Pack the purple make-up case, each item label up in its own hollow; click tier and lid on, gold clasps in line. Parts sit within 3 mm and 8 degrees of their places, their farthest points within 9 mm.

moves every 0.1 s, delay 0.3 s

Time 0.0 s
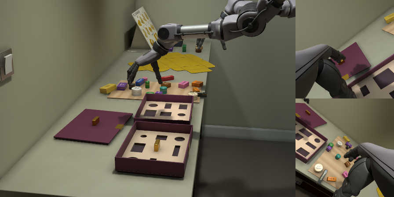C519 R572608730500600500401500517096t515488623i526605624m505606625r484606622l460602603e677557720 L495625651500600500599500483096t515512623i526395624m505394625r484394622l460398603e584556599

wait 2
Lr501511501l500502501
Lr504542494l505524507
Lr505563467l511553495
Lr504552447l512561467
Lr501525456l508540453
Lr500505477l502512464
Lr500501493l499499484
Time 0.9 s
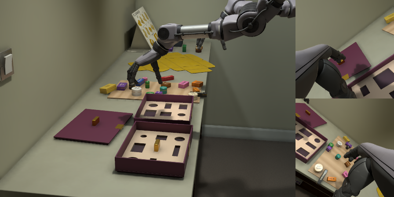C519 R572608730500600500401500517096t515488623i526605624m505606625r484606622l460602603e677557720 L495625651500600500599500483096t515512623i526395624m505394625r488435615l466423610e584556599

Lr500500495l500499494
R498498496499500501500
R495496490497500503500
R491492482495500505500
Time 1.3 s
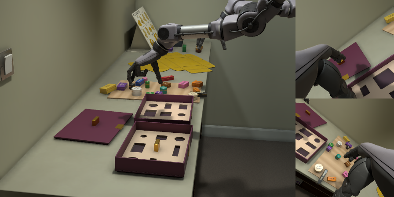C519 R572608730500600500401500517096t515488623i526605624m505606625r484606622l460602603e677557720 L495624651500600500599500483096t515512623i526395624m505394625r489461570l473462563e584556599

R487487475494501507500
R483482468492501509500
R481477464490501511500
R480472463489501512500
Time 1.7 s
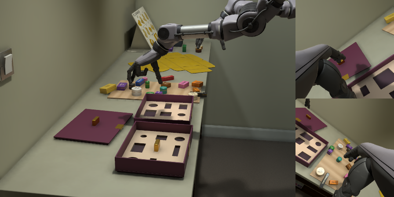C519 R570606726496600496401497517096t515488623i526605624m505606625r484606622l460602603e677558718 L495625651500600500599500483096t515512623i526395624m505394625r489460567l473462560e584556599

R481470464489501512500
R482467466489502513500
R484467469490502512500
R486469474491502511500
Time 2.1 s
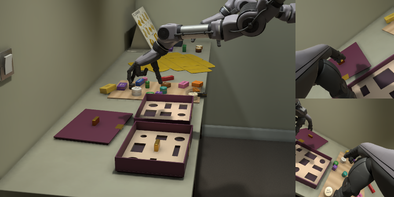C519 R561597711481597483403484520096t515488623i526605624m505606625r484606622l460602603e675565707 L495625651500600500599500483096t515512623i526395624m505394625r489460567l473462560e584556599

R489473480492501509500
R493478485494501507500
R494482489495501506500
R496490493497500504500
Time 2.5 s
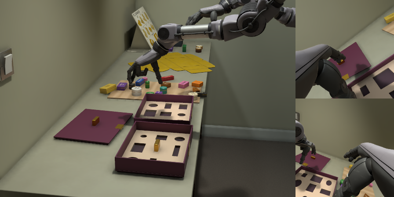C519 R553582697463588471408470526096t515488623i526605624m505606625r484606622l460602603e670571692 L495624651500600500599500483096t515512623i526395624m505394625r489460567l473462560e584556599

R499496498
hold
hold
hold
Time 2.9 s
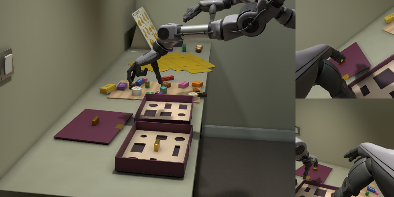C519 R550574692455582465411464529096t515488623i526605624m505606625r484606622l460602603e668573686 L495624651500600500599500483096t515512623i526395624m505394625r489460567l473462560e584556599

L499500499
L498501497500499501500
L494501493500497503500
L491502488499495505500
L487502482499493507500
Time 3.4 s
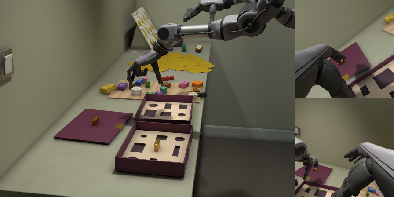C519 R551574692455582465411464529096t515488623i526605624m505606625r484606622l460602603e668573687 L495625651500600500599500483096t515512623i526395624m505394625r489460567l473462560e584556599

L484502477500491510500
L481502473500490512500
L479500470500490514500
L476497468501491516500
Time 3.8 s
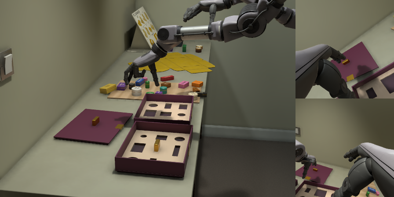C519 R551574692455582465411464529096t515488623i526605624m505606625r484606622l460602603e668573687 L491625646493600499599507490096t515512623i526395624m505394625r489460567l473462560e584557598

L476496465502492518500
L478494464502494518500
L479491465503496519500
L480489466505498520500
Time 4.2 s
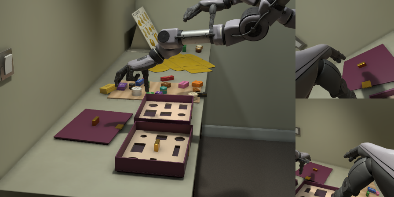C519 R551574692455582465411464529096t515488623i526605624m505606625r484606622l460602603e668573687 L481625634473596498596527505096t515512623i526395624m505394625r489460567l473462560e585559594

L484489468505502519500
L488490471506505516500
L491490472506508514500
L496493475506511511500
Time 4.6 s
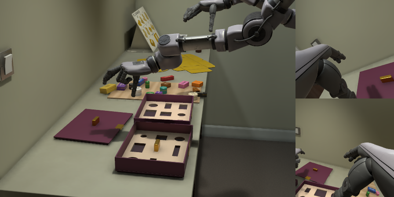C519 R551574692455582465411464529096t515488623i526605624m505606625r484606622l460602603e668573687 L470621618447585501584552513096t515512623i526395624m505394625r489460567l473462560e586562588

L502497477506513506500
L506502477505514501500e507507480
L509507475504514497500e507506482
L513511475504513491500e508506481
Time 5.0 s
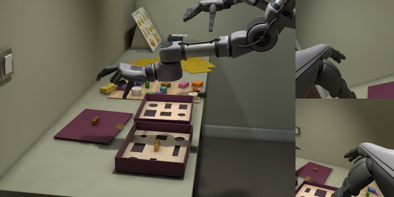C519 R551574692455582465411464529096t515488623i526605624m505606625r484606622l460602603e668573687 L466617607432572515573567509096t515512623i526395624m505394625r489460567l473462560e588565580

L516515471502510487500
L518518466500507483500
L520520462499504481500
L520519459497500480500
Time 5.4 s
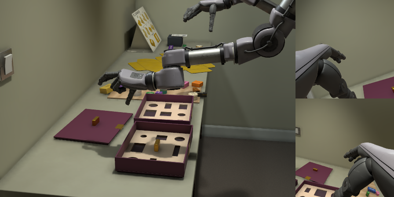C519 R551574692455582465411464529096t515488623i526605624m505606625r484606622l460602603e668573687 L470619598440573533577564497096t515512623i526395624m505394625r489460567l473462560e591568571

L521518455496495479500
L520514453495491480500
L519511451493489481500
L517508451492487483500
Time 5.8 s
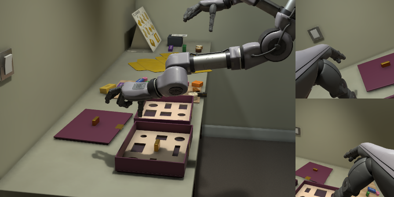C519 R551574692455582465411464529096t515488623i526605624m505606625r484606622l460602603e668573687 L479628582465587535591541491096t515512623i526395624m505394625r489460567l473462560e594570563

L515504453492485486500
L515501455492483488500
L514498458492484491500
L511496463492485493500
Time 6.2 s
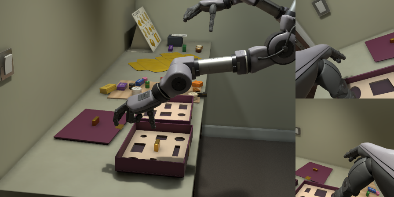C519 R551574692455582465411464529096t515488623i526605624m505606625r484606622l460602603e668573687 L488633560486596523599513503096t515512623i526395624m505394625r489460567l473462560e597570556

L509495467492486495500
L508494473493488497500
L507495479495490498500
L505496484496493499500
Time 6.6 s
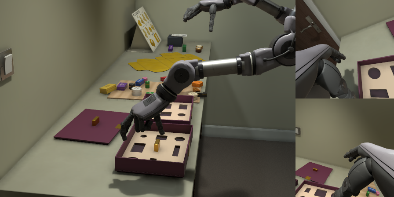C519 R551574692455582465411464529096t515488623i526605624m505606625r484606622l460602603e668573687 L494633541497600509597501526096t515512623i526395624m505394625r489460567l473462560e599570550

L502497490497496499500
hold
hold
L500500501500500500500
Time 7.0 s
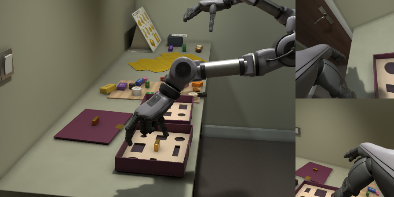C519 R551574692455582465411464529096t515488623i526605624m505606625r484606622l460602603e668573687 L497631531499600501591500540096t515512623i526395624m505394625r489460567l473462560e600570548

hold
L500500500
B501498498
B504492492
B508484483
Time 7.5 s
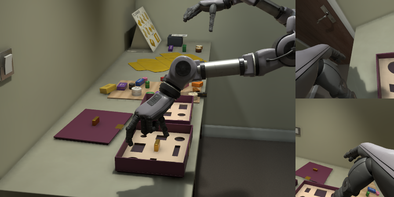C519 R551574692455582465411464529096t515488623i526605624m505606625r484606622l460602603e668573687 L498630530500600500591500542096t515512623i526395624m505394625r489460567l473462560e600570548

B512476474
B516468466
B520461459
B522455453
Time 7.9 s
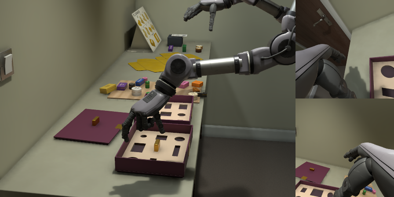C519 R552574700454582466412464532096t515488623i526605624m505606625r484606622l460602603e669573689 L493630540500600500592500539096t515512623i526395624m505394625r489460567l473462560e598570552

B524450447
B526445442
B528441438
B529439436
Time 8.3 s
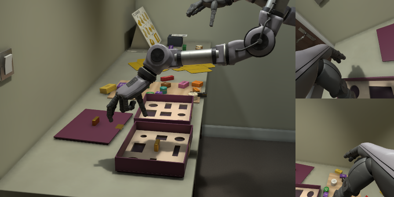C519 R558574730450582472417464543096t515488623i526605624m505606625r484606622l460602603e672573704 L479630579500600500596500527096t515512623i526395624m505394625r489460567l473462560e585570576

B530436433
B530436433
B529436433
B528439436
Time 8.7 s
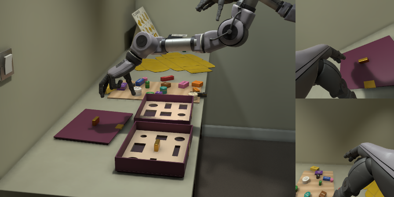C519 R573574772446582482427464557096t515488623i526605624m505606625r484606622l460602603e681573725 L468630639500600500600500508096t515512623i526395624m505394625r489460567l473462560e572570615

B528440437
B526444441
B524450447
B522454451
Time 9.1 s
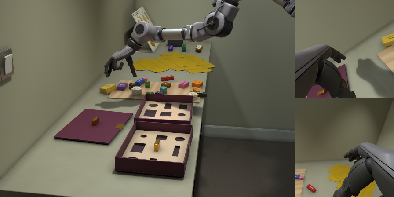C519 R599574813443582493439464571096t515488623i526605624m505606625r484606622l460602603e695573745 L469631703500600499599500488096t515512623i526395624m505394625r489460567l473462560e566570659

B520460458
B517467464
B513475473
B509482481
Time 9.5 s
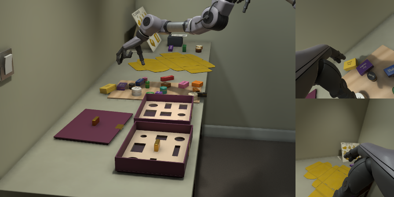C519 R624574841443582502451464579096t515488623i526605624m505606625r484606622l460602603e709573760 L479630753500600500596500473096t515512623i526395624m505394625r489460567l473462560e568570696

B505490490
hold
hold
hold
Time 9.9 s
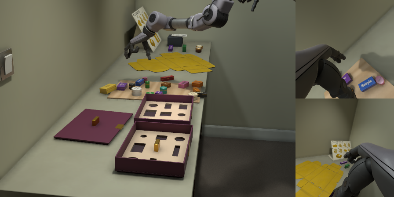C519 R638574854443582506457464583096t515488623i526605624m505606625r484606622l460602603e718573766 L487631776500600500594500466096t515512623i526395624m505394625r489460567l473462560e572570715

hold
hold
hold
hold
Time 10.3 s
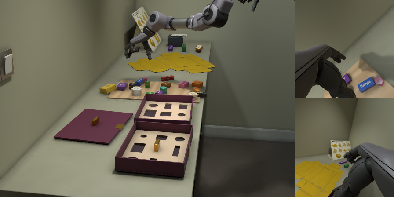C519 R638574853443582506457464583096t515488623i526605624m505606625r484606622l460602603e718573767 L486631776500600500594500466096t515512623i526395624m505394625r489460567l473462560e572570716

R500505500e500505500 L500505500e500505500
R500513500e500513500 L500512500e500513500
R500520500e500520500 L500520500e500520500
R500523500e500522500 L500523500e500522500
R500522500e500521500 L500522500e500521500
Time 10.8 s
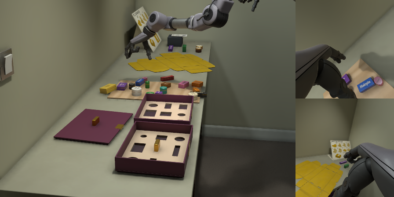C519 R638575854443582507457464583096t515488623i526605624m505606625r484606622l460602603e718574767 L486631776500600500594500466096t515512623i526395624m505394625r489460567l473462560e572571716

R500518500e500520501 L500517500e500520499
R500510500e500513501 L500510500e500513499
hold
hold
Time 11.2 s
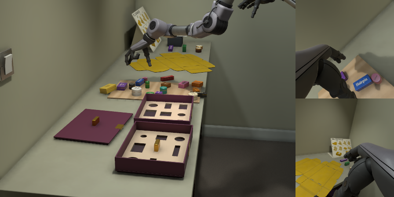C519 R638584853443582506457464583096t515488623i526605624m505606625r484606622l460602603e718582767 L486641776500600500594500466096t515512623i526395624m505394625r489460567l473462560e572580716

hold
hold
L501508501t500499500i500501500m500501500
L501515503t500496501i500504501m500504500
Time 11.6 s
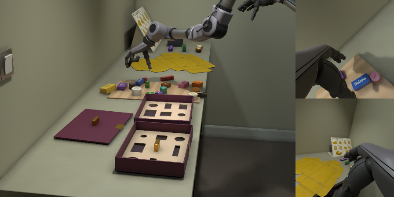C519 R638587854443582507457464583096t515488623i526605624m505606625r484606622l460602603e718586767 L486643776500600500594500466096t515512623i526395624m505394625r489460567l473462560e572583716

L502521504t500493501i499507501m500508500
L501523503500501500500t500491501i499509501m500510500
L501520502t500489500i499510500m500511500
L501513502t500489500i499510500m500511500
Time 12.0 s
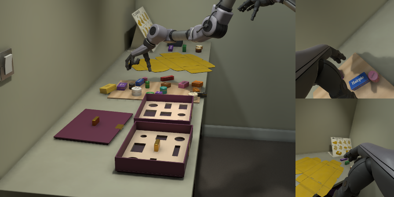C519 R638587853443582507457464583096t515488623i526605624m505606625r484606622l460602603e718586767 L487647777500600500594500466096t515510624i526397625m505396625r489460567l473462560e572583718

L501506501t500489500i499510500m500511500
Lt500489500i499511500m500511500
Lt500489500i499511500m500511500
Lt500488500i499510500m500511500
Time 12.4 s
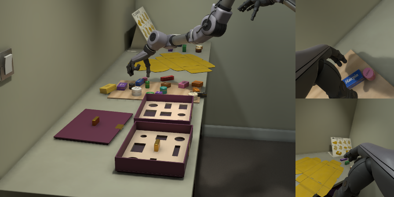C519 R638587854443582507457464583096t515488623i526605624m505606625r484606622l460602603e718586767 L487655778500600500594500465072t515497624i524410626m505410625r489460567l473462560e572582722

Lt500496500i500501500m500502500r500500499l500500499
Lt501485498i500507499m500507498r500500498l500500498
L499500500t500501500i500503500m500502500r500499500l500500499
L499500499t500499500m500503500
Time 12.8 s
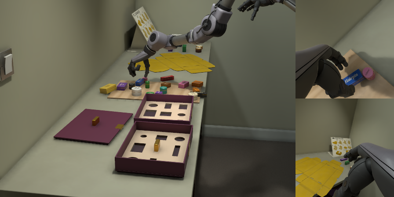C519 R638587853443582506457464583096t515488623i526605624m505606625r484606622l460602603e718586767 L487655778500600500594500465046t515484624i523423626m505423625r489460567l473462560e572582722

Lt500493499i500505499m500504500r500500499
Lt500500501i500500499m500500501r500501500l500500501
Li500499500
Lt499505501r500500501
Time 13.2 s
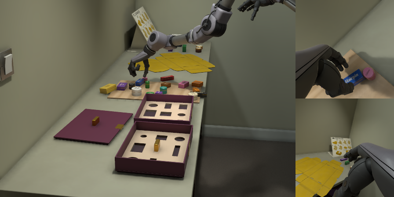C519 R638587854443582506457464583096t515488623i526605624m505606625r484606622l460602603e718586767 L487655777500600500594500465039t515480624i523426626m505426625r489459566l473462559e572582722

L500504500m500499500
L500510501
L500513501501500500500
L500515501
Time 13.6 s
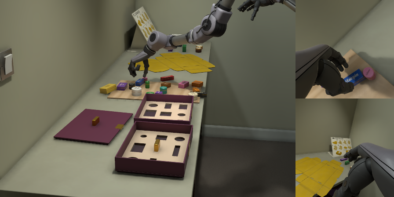C519 R638587853443582506457464583096t515488623i526605624m505606625r484606622l460602603e718586767 L487655777500600500594500465039t515480625i523426625m505426626r489460566l473462560e572582722

L500513500t500495500i500504500m500504500
L500509500t500492500i499507500m500508500
L500505500t500492500i499510500m500511500
Li499505500m500506500
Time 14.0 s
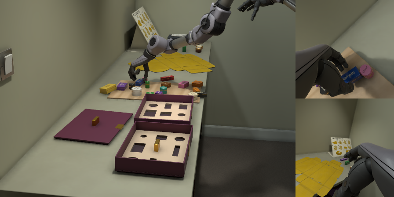C519 R638587853443582507457464583096t515488623i526605624m505606625r484606622l460602603e718586767 L487661778500600500594500465039t515480625i523426625m505426626r489460566l473462560e571581724

Lt500495500i499506500m500505500
Lt501496499i500501500m500502499
Lt501491497i500503499m500504498r500500498l500500498
Lt501486496i500505498m500506497r500500497
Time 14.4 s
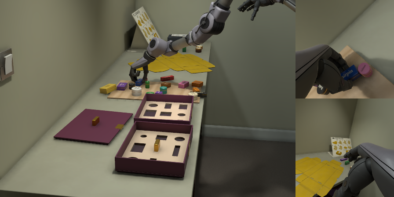C519 R638587853443582506457464583096t515488623i526605624m505606625r484606622l460602603e718586767 L487663778500600501594500465024t515473625i522434626m505434626r489460566l473462560e570580726

Ll500500497
L500496500i499507498m500507497r500500497
L500489500r500500497l500500498
L500479499l500500498
L500470499m500507498r500500497l500500498
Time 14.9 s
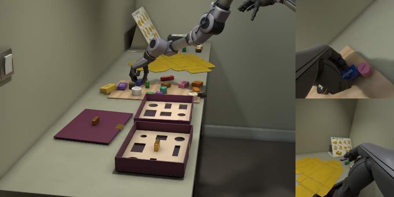C519 R638587853443582506457464583096t515488623i526605624m505606625r484606622l460602603e718586767 L487663778500600501594500465022t515472624i522434625m505435625r489460564l473462558e570581726

L504469488
L511475471500498500500r500499497l500499498
L518486456500497499500
L521494449500497499500
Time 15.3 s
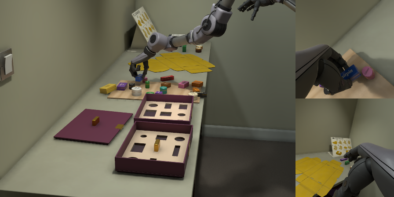C519 R638587853443582506457464583096t515488623i526605624m505606625r484606622l460602603e718586767 L487654777500600501594501465022t515472624i522435625m505435625r489460560l473462555e572582721

L520499449500497500500r500499498l500499498
L520500449500496500500
L520500448500496500500
L520500449500497499500
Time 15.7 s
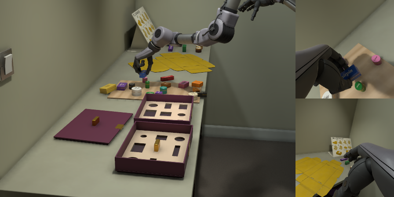C519 R638587853443582506457464583096t515488623i526605624m505606625r484606622l460602603e718586767 L494647761500600501595500468022t515472624i522435625m505435626r488459558l473461553e578585700

L520501449499497499500
L520501449499497500500
L520500449500497500500
L521500448500496500500
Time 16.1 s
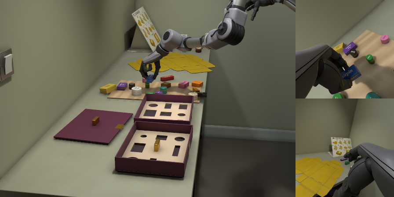C519 R638587854443582506457464583096t515488623i526605624m505606625r484606622l460602603e718586767 L502647739500600501596500473022t515472624i522435625m505435626r488458556l472461551e583580676

L520501448500496500500
L520502449500497499500
L519505452500497499500
L517511458500497500500
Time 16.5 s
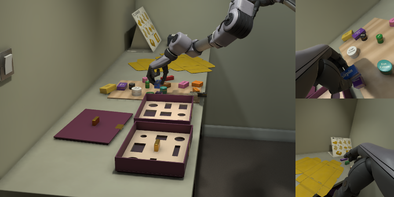C519 R638587853443582506457464583096t515488623i526605624m505606625r484606622l460602603e718586767 L511647717500600500598500478022t515472624i522435625m505435626r488458556l472461551e585568654

L512518471
L506523486500499500500
L501523496
L500518500
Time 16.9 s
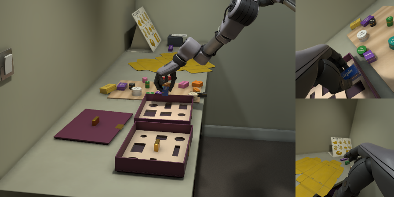C519 R638587853443582506457464583096t515488623i526605624m505606625r484606622l460602603e718586767 L519649696500600500598500483022t515472624i522435625m505435626r488458556l472461551e586554641

L500511500
L500506500
L500503500
hold
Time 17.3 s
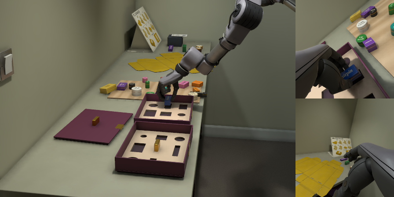C519 R638587854443582507457464583096t515488623i526605624m505606625r484606622l460602603e718586767 L520658693500600500599500483022t515472624i522435625m505435626r488458556l472461551e591560645

hold
hold
L500501500
L501502500499500501500
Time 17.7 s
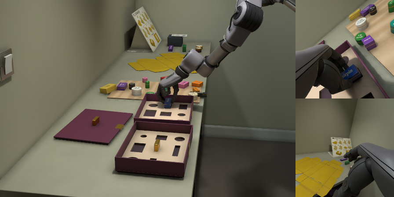C519 R638587853443582506457464583096t515488623i526605624m505606625r484606622l460602603e718586767 L520660693500600500599500483022t515472624i522435625m505435626r488458556l472461551e591561646

L501504500
L500505500
L499505500
L500505500
L501504500
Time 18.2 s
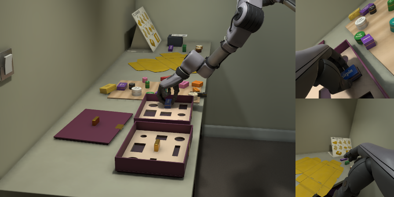C519 R638587854443582507457464583096t515488623i526605624m505606625r484606622l460602603e718586767 L521661693499600499599501483022t515472624i522435625m505435626r488458556l472461551e592562647

hold
hold
L499501500t501490498i500505499m500505498r500499500l500499499
Lt500497499i500502499m500502499l500499500
